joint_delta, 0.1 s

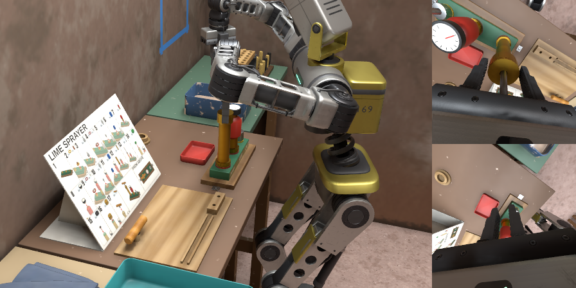R joints 123 78 -99 119 -72 107 109, 333 -335 292, 0 0 -100, -91 -42 0, 18. L joints 106 7 -92 105 106 -86 93, 318 -50 227, 0 0 -100, 8 100 0, 57. Torso joints 395. Base. Camera 444 1630 1021, -5 -88 -47, -100 4 4

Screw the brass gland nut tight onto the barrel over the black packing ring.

L500500500500500500500481 B500500500
